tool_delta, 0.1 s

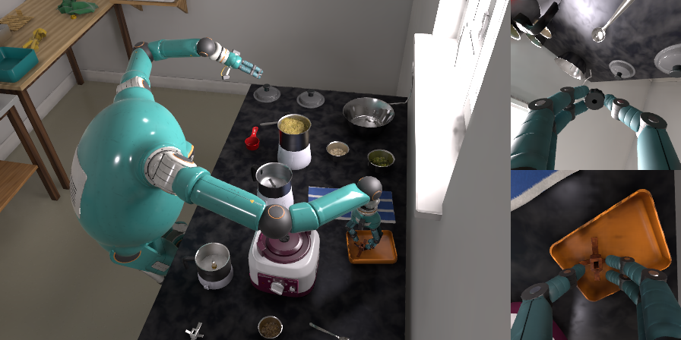R 276 1199 921, 2 100 -1, 87 -3 -50, 27, tips 0 -23 146, 12 21 147, -12 21 147. L -51 1001 1632, 81 58 6, -36 41 84, 18, tips 0 18 144, 12 -17 146, -12 -17 146. Base. Camera 1244, -4 69 73, 100 6 0

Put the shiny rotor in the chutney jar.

R503493462500502501499t500501500i500500500m500500500 L500500500500500500485t500483493i500516494m500515494 B500500500
